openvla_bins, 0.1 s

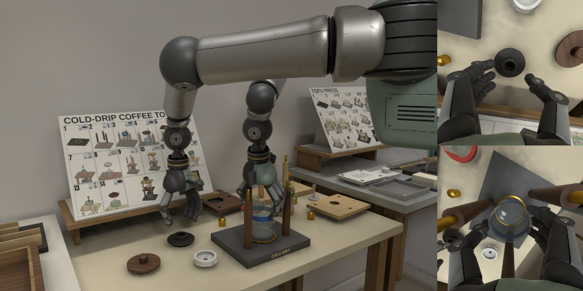R 119 174 926, 9 93 35, 88 9 -47, 68, tips 0 -44 145, 23 36 146, 0 42 147, -23 37 146. L -110 205 951, 1 98 19, -75 14 -65, 53, tips 0 36 145, 23 -34 147, 0 -34 147, -23 -34 147. Base. Camera 466, -1 -98 -20

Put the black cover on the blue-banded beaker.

128 129 128 128 128 128 108 128 128 128 128 128 128 128 128 128 128 128 128 128 128 128 128 128 128 108 128 128 128 128 128 128 128 128 128 128 128 128 128 128 128
